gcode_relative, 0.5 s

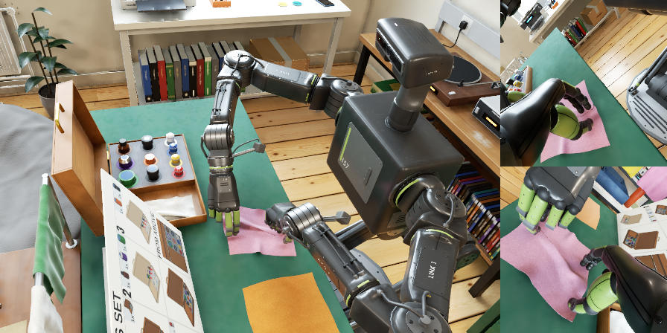R 422 -25 795, -1 3 -100, 12 99 3, 64, tips 16 8 124, 24 87 125, 6 87 125, -10 40 65, -21 39 60. L 296 55 795, 0 -3 -100, 12 99 -3, 15, tips 15 -32 124, 24 -62 125, 6 -64 125, -10 -40 65, -21 -40 59. Base. Camera 633 610 1635, -27 -67 -69, -95 30 8

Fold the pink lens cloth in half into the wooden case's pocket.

T1 G91 G1 X0.5 Y6.9 Z-0.8 A0.0 B0.0 C0.0 S96.0
T1 M100 (thumb) 0.2 -11.7 -2.0
T1 M100 (index) 0.0 8.2 0.0
T1 M100 (middle) 0.0 8.2 0.0
T2 G91 G1 X-0.7 Y-4.7 Z-0.3 A0.0 B0.0 C0.0 S82.6
T2 M100 (thumb) -0.2 34.6 -1.3
T2 M100 (index) -0.3 -31.1 -0.5
T2 M100 (middle) 0.3 -28.4 -0.5
T2 M100 (ring) 0.0 0.5 1.0
T2 M100 (little) -0.2 1.0 0.9
